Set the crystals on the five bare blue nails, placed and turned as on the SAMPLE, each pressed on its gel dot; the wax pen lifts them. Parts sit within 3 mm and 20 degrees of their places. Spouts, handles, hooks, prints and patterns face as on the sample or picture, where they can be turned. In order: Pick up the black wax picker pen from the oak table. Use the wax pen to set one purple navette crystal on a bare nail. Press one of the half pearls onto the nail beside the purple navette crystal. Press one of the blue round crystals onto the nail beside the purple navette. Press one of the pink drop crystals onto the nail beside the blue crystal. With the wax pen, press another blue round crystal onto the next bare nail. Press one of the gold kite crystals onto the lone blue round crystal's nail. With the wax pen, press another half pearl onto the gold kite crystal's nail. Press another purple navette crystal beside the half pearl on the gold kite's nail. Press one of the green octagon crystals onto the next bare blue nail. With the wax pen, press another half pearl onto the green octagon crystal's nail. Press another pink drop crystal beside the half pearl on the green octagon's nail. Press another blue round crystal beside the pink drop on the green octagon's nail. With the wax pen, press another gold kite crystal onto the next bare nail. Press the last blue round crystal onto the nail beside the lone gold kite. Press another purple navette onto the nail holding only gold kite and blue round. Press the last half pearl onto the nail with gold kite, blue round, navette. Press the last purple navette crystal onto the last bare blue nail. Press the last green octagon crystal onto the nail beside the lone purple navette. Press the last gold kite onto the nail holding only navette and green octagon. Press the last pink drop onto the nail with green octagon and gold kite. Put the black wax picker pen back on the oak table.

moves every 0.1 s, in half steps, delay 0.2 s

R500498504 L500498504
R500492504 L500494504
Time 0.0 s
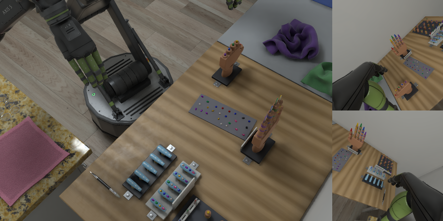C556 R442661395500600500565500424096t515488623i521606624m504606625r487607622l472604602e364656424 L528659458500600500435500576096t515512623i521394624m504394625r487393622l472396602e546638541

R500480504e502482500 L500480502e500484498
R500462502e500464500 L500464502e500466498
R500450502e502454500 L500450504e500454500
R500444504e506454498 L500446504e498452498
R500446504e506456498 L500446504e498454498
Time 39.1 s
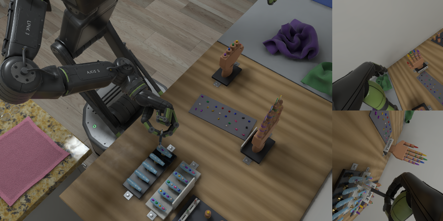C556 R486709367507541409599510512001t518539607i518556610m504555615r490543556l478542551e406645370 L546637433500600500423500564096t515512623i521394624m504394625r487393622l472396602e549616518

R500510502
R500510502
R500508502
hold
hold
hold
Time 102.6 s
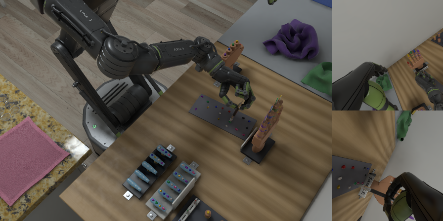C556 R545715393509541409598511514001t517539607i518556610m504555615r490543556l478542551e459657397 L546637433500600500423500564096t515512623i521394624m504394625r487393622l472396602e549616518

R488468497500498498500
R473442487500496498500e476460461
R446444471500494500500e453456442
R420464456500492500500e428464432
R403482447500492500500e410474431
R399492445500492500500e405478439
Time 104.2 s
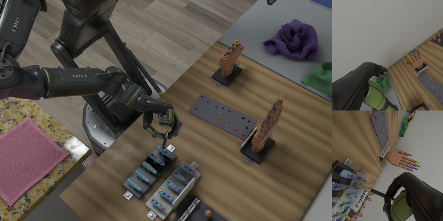C556 R486705361528541413593510535001t517539607i518556610m504555615r490543556l478542551e388639371 L546637433500600500423500563096t515512623i521394624m504394625r487393622l472396602e549616518

R467518484500498502500
R483518491500498502500
R494510498
hold
hold
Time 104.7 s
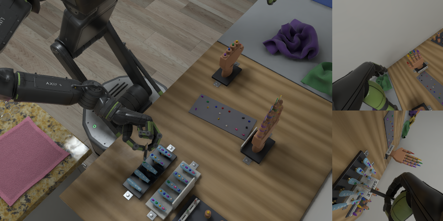C556 R476709356531542414592510538001t517539607i518556610m504555615r490543556l478542551e379641374 L546637433500600500423500564096t515512623i521394624m504394625r487393622l472396602e549616518

hold
hold
hold
R502496504
hold
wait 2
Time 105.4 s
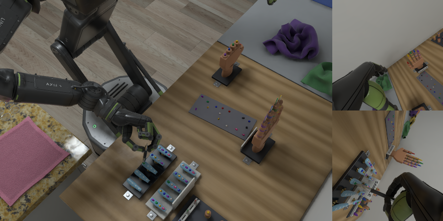C556 R476709356531542414592510538001t517539607i518556610m504555615r490543556l478542551e379641374 L546637433500600500423500563096t515512623i521394624m504394625r487393622l472396602e549616518

R502502502
R502506502
R502506502
R500504504
R500502504
hold
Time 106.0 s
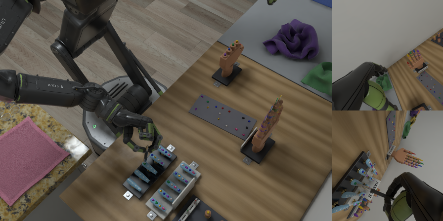C556 R477711355531542414592510538001t517539607i518556610m504555615r490543556l478542551e380642373 L546637433500600500423500563096t515512623i521394624m504394625r487393622l472396602e549616518

hold
hold
R511482509500500500500
R529464518
R560462535500502498500
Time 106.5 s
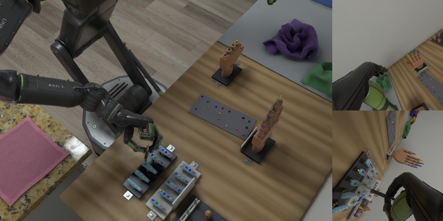C556 R477710356531542414592511538001t517539607i518556610m504555615r490543556l478542551e380642373 L546637433500600500423500563096t515512623i521394624m504394625r487393622l472396602e549616518

R585478549
R597490555500504500500e617508484
R599496557e626510493
R597496557498504500500e620514503
R595496557500504500500e617520516
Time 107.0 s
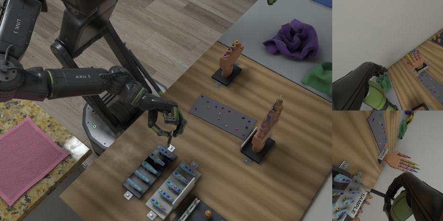C556 R499705368529542414593510536001t517539607i518556610m504555615r490543556l478542551e405643370 L546637433500600500423500563096t515512623i521394624m504394625r487393622l472396602e549616518

R595496555500504498500e613516524
R595496555500504498500e610514532
R595498555500504500500e606514540
R593500553500504500500e599516547
R585508549
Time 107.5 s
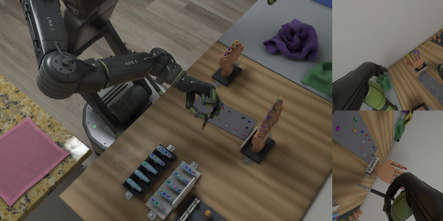C556 R525705382525541412594510532001t517539607i518556610m504555615r490543556l478542551e435647377 L546637433500600500423500564096t515512623i521394624m504394625r487393622l472396602e549616518

R570518542500502500500
R546532530500502500500
R527540517
R510538507500500498500
R502528502
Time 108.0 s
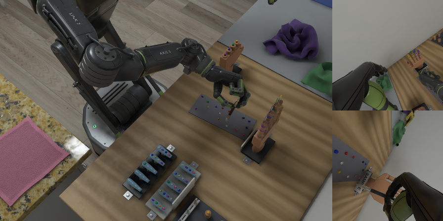C556 R542711392522541412595511529001t517539607i518556610m504555615r490543556l478542551e450653387 L546637434500600500423500563096t515512623i521394624m504394625r487393622l472396602e549616518

R498514500
hold
hold
hold
hold
hold
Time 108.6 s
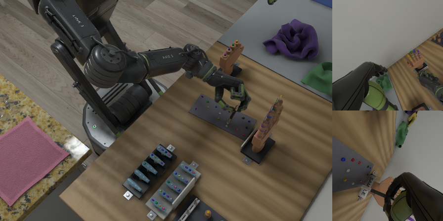C556 R543716392523541412595510529001t517539607i518556610m504555615r490543556l478542551e452657391 L546637433500600500423500563096t515512623i521394624m504394625r487393622l472396602e549616518

hold
R496498498
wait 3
R496500502
R496504502e502498502
R496508500e504500504
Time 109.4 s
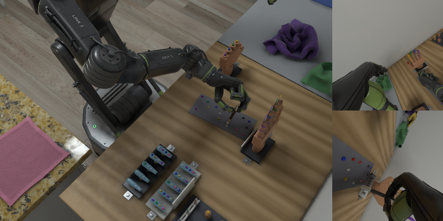C556 R542716392523541412595510529001t517539607i518556610m504555615r490543556l478542551e451658390 L546637433500600500423500563096t515512623i521394624m504394625r487393622l472396602e549616518

R498504500
R496492500
R496480502
R498480500
hold
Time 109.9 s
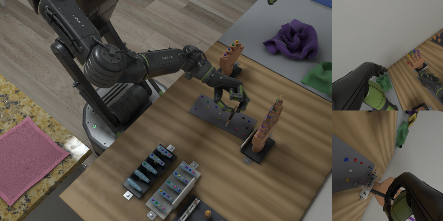C556 R542716392523541412595510529001t517539607i518556610m504555615r490543556l478542551e452657390 L546637433500600500423500564096t515512623i521394624m504394625r487393622l472396602e549616518

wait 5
R498498502
hold
hold
hold
R490470495500502500500
R477444487500504500500
R450444471500508500500e466464464
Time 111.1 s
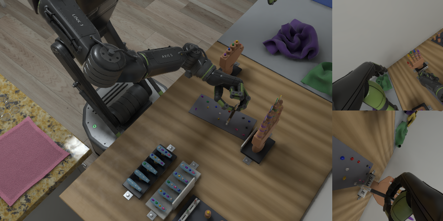C556 R542715392523541412595510529001t517539607i518556610m504555615r490543556l478542551e451655389 L546637433500600500423500563096t515512623i521394624m504394625r487393622l472396602e549616518

R426462456500510500500e445468455
R413480447500510500500e433480456
R409492443500510500500e428488460
R409498443500512500500e426492466
R407500445500512500500e422492470
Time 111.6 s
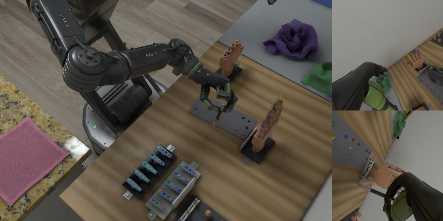C556 R525704382516541410597510522001t517539607i518556610m504555615r490543556l478542551e436648378 L546637433500600500423500564096t515512623i521394624m504394625r487393622l472396602e549616518

R407500447498510500500e420490474
R409498447498510500500
R409498447500512502500
R413498447500512500500
R419500452500510500500e426488494
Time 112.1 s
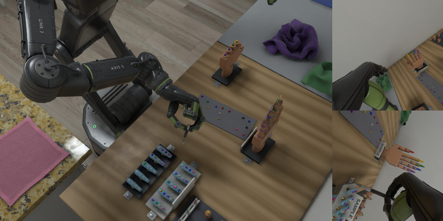C556 R500705366507541409599510513001t517539607i518556610m504555615r490543556l478542551e413645371 L546637433500600500423500564096t515512623i521394624m504394625r487393622l472396602e549616518

R428502458500508500500e436484497
R442506465498506500500e448492501
R455512474498506502500
R471518486
R486516493500504500500
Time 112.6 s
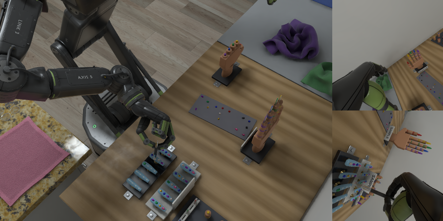C556 R480706354500541409599510505001t517539607i518556610m504555615r490543556l478542551e396643370 L546637433500600500423500563096t515512623i521394624m504394625r487393622l472396602e549616518

R494510500
hold
hold
hold
hold
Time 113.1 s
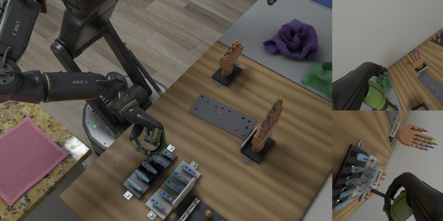C556 R477709352498541409599510503001t517539607i518556610m504555615r490543556l478542551e395644371 L546637433500600500423500564096t515512623i521394624m504394625r487393622l472396602e549616518

hold
R502496502
hold
R502496504
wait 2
R498502502
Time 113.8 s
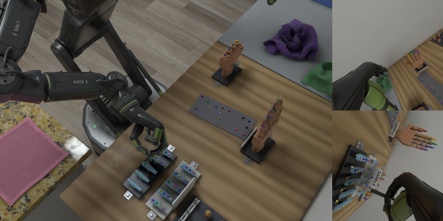C556 R478709352498541409599510503001t517539607i518556610m504555615r490543556l478542551e395644371 L546637433500600500423500564096t515512623i521394624m504394625r487393622l472396602e549616518

R498506502
R498508502
R498506502
R498502502
R498502502
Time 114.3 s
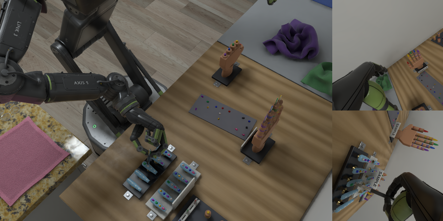C556 R478711352498541409599510503001t517539607i518556610m504555615r490543556l478542551e396645371 L546637433500600500423500563096t515512623i521394624m504394625r487393622l472396602e549616518

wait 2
R508482508500496500500
R523466515500490500500
R543464522500478500500
R560478529500468500500
R568488532500462500500e524488497
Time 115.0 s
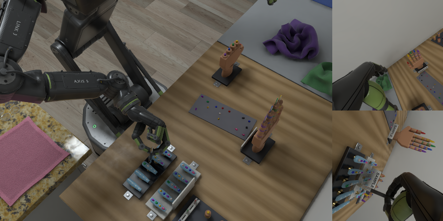C556 R481707354503541409599510508001t517539607i518556610m504555615r490543556l478542551e396643370 L546637433500600500423500563096t515512623i521394624m504394625r487393622l472396602e549616518

R568494532500460500500e524488497
R566496532500460500500e526494499
R566496532500462500500e528496498
R566496532500462500500e528496498
R566498532500460500500e532500500
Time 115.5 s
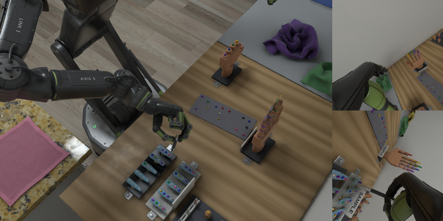C556 R501705363534541416590511542001t517539607i518556610m504555615r490543556l478542551e403641370 L546637433500600500423500564096t515512623i521394624m504394625r487393622l472396602e549616518

R566496532500460500500e536504502
R566496532502460500500e534504502
R566496532502460498500
R566498530500462500500
R566498530500462500500
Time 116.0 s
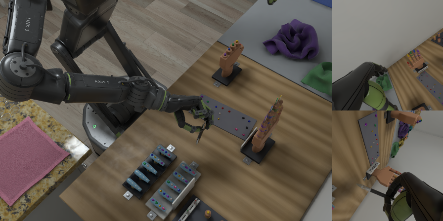C556 R520704371562541434569510572001t517539607i518556610m504555615r490543556l478542551e412642370 L546637433500600500423500563096t515512623i521394624m504394625r487393622l472396602e549616518

R564496531500462500500
R562500531500460500500
R564498531500460500500
R564502531502462500500
R562506531502462500500
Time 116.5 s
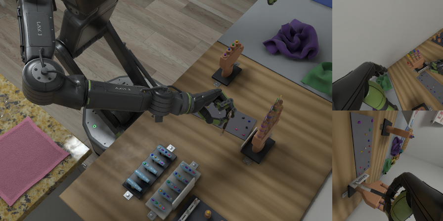C556 R539704380582541460539511592001t517539607i518556610m504555615r490543556l478542551e423654375 L546637433500600500423500564096t515512623i521394624m504394625r487393622l472396602e549616518

R552518527500464500500
R539528522500468500500
R523534515500474500500
R510534507500480500500
R502528504500484500500
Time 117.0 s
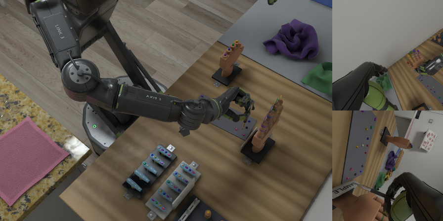C556 R554709388590541489507510599001t517539607i518556610m504555615r490543556l478542551e442663386 L546637433500600500423500563096t515512623i521394624m504394625r487393622l472396602e549616518

R498516502500490500500
R496506502
hold
R498498502500500500500
hold
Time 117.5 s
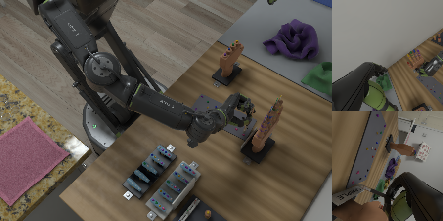C556 R555715389591541499497510599001t517539607i518556610m504555615r490543556l478542551e448665391 L546637433500600500423500564096t515512623i521394624m504394625r487393622l472396602e549616518

R498496502
hold
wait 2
R494496500
R492496500
hold
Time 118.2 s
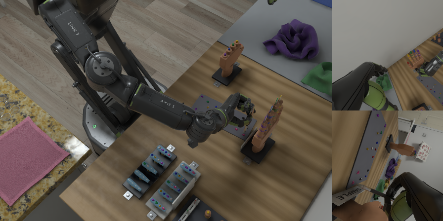C556 R556715389591541499497510599001t517539607i518556610m504555615r490543556l478542551e449665392 L546637433500600500423500563096t515512623i521394624m504394625r487393622l472396602e549616518

hold
hold
R500498504
R502500504
R500504502
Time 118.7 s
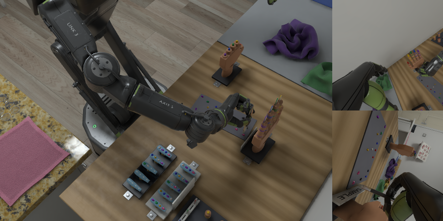C556 R555715389591541499497510599001t517539607i518556610m504555615r490543556l478542551e448665391 L546637433500600500423500563096t515512623i521394624m504394625r487393622l472396602e549616518

R498506502
R496506504
R496504502
R496490500
R496478500
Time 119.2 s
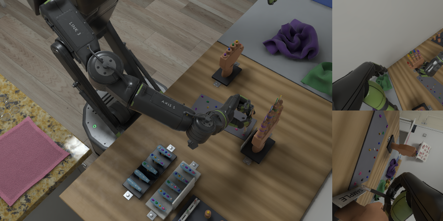C556 R556717389591541499497510599001t517539607i518556610m504555615r490543556l478542551e450666393 L546637433500600500423500563096t515512623i521394624m504394625r487393622l472396602e549616518

hold
R496490502500498500500
hold
hold
R496476502500508500500
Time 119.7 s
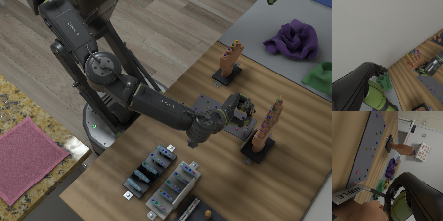C556 R555714388591541499496510599001t517539607i518556610m504555615r490543556l478542551e449664392 L546637433500600500423500564096t515512623i521394624m504394625r487393622l472396602e549616518

R494458498498516500500
R488456495498524500500
R482466495500534500500
R478472493500538498500
R477476491500538498500
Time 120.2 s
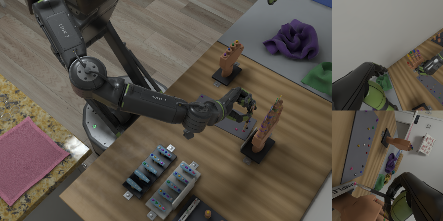C556 R553707387589542483514510598001t517539607i518556610m504555615r490543556l478542551e437660382 L546637433500600500423500564096t515512623i521394624m504394625r487393622l472396602e549616518

R475482491500538500500
R473486489500538500500
R471490490500538498500
R471492488500538498500
R471494488500538500500
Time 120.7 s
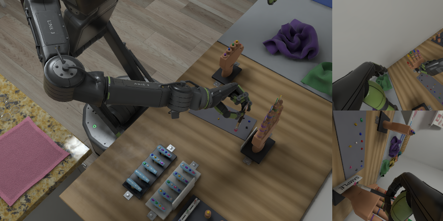C556 R547704383579542456545510589001t517539607i518556610m504555615r490543556l478542551e430651376 L546637433500600500423500563096t515512623i521394624m504394625r487393622l472396602e549616518

R471496486500538500500
R471498486498540500500
R471498486498540500500
R471496486498538500500
R469496486500538500500e508506504
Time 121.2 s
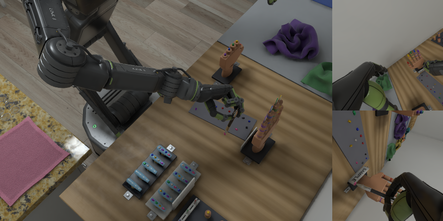C556 R537703377556541428576510564001t517539607i518556610m504555615r490543556l478542551e434635376 L546637433500600500423500564096t515512623i521394624m504394625r487393622l472396602e549616518

R469498486500540500500e502524502
R469500484500540500500e510520505
R469498486500538500500
R469496486498538500500
R469498486498538500500
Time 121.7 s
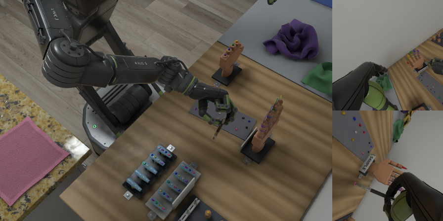C556 R528703372527542413594510533001t517539607i518556610m504555615r490543556l478542551e436637377 L546637433500600500423500564096t515512623i521394624m504394625r487393622l472396602e549616518

R469498486500540500500
R469496484500540500500
R467498484500538500500
R467498486500538500500e523508513
R467498484500538500500
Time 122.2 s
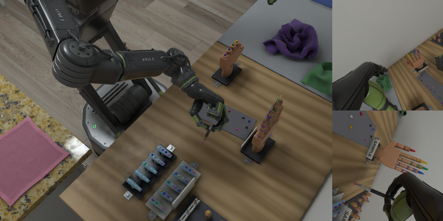C556 R518704367494542409599510498001t517539607i518556610m504555615r490543556l478542551e440641379 L546637433500600500423500563096t515512623i521394624m504394625r487393622l472396602e549616518

R467496484498538500500
R467498484498540500500
R467498484500540500500
R467498484500538500500e517506511
R465498484500538500500e521502513
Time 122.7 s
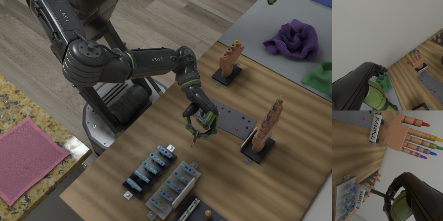C556 R509703363462541418592510462001t517539607i518556610m504555615r490543556l478542551e444644382 L546637433500600500423500563096t515512623i521394624m504394625r487393622l472396602e549616518

R465498484500538500500e517504511
R465498484500538500500
R463498482500538500500
R463498484500538500500
R465498484500538500500
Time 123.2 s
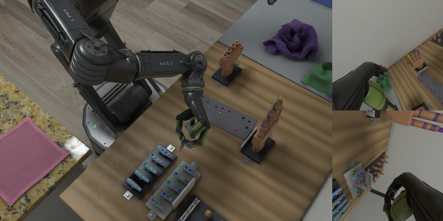C556 R498704359435542437573510432001t517539607i518556610m504555615r490543556l478542551e447646384 L546637433500600500423500564096t515512623i521394624m504394625r487393622l472396602e549616518

R465498484500538502500
R463498484498540502500
R463498486498538500500
R463498484500538500500
R461498484500538500500e508506508
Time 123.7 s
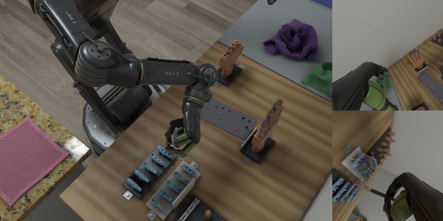C556 R488704355416541464544510411001t517539607i518556610m504555615r490543556l478542551e449649385 L546637433500600500423500563096t515512623i521394624m504394625r487393622l472396602e549616518

R463500486500538500500e511500509
R463500486500538500500e517496511
R465502486498538500500e519496515
R467504488498534500500e519500515
R471508492500530500500e517510517
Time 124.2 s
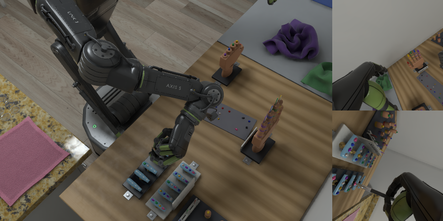C556 R478704352409541496509510401001t517539607i518556610m504555615r490543556l478542551e451649387 L546637433500600500423500564096t515512623i521394624m504394625r487393622l472396602e549616518

R476510493500526500500e517518519
R482512495500522500500
R488510499500516500500
R492506500500510500500
hold
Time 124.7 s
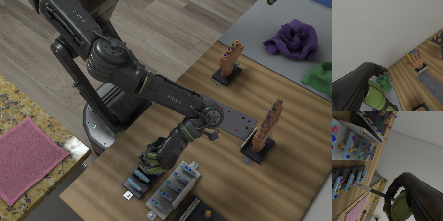C556 R473708351410541518485511402001t517539607i518556610m504555615r490543556l478542551e455653392 L546637433500600500423500563096t515512623i521394624m504394625r487393622l472396602e549616518

hold
hold
R498504504
R498510504500502500500
R498512504
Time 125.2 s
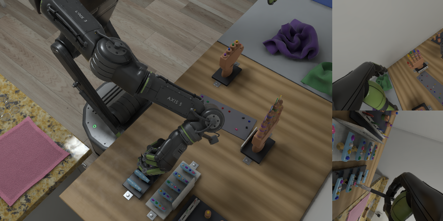C556 R473709351411541519484510402001t517539607i518556610m504555615r490543556l478542551e456654393 L546637433500600500423500563096t515512623i521394624m504394625r487393622l472396602e549616518

R498508502
hold
hold
hold
hold
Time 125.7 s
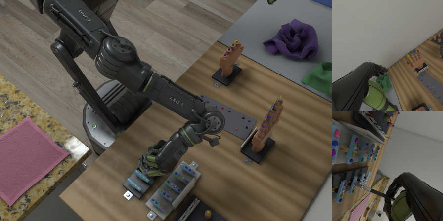C556 R474711351411541520483510402001t517539607i518556610m504555615r490543556l478542551e458657396 L546637434500600500423500564096t515512623i521394624m504394625r487393622l472396602e549616518

hold
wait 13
R505484510500496500500
R517468515500492498500
R533466520500482498500
R544476528500470500500
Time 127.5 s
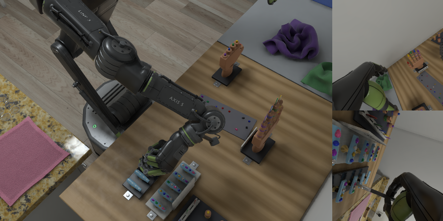C556 R475709352411541518485510402001t517539607i518556610m504555615r490543556l478542551e457654394 L546637433500600500423500563096t515512623i521394624m504394625r487393622l472396602e549616518

R550486531500464500500
R552492531500462500500
R554496531500462500500
R552498531500464500500e521488519
R550498531500464500500
